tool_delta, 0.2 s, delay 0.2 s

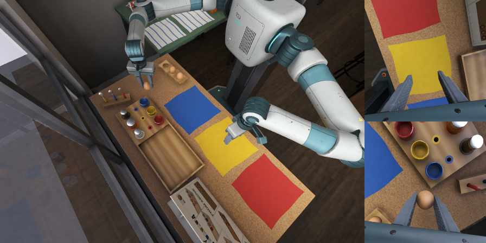R -205 779 594, 1 100 1, -99 1 10, 43. L 230 726 259, 0 100 1, -85 0 -52, 66. Base. Camera 892, 0 91 42, 100 1 0

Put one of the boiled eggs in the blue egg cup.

R567517510499501500498 L500500500 B500500500
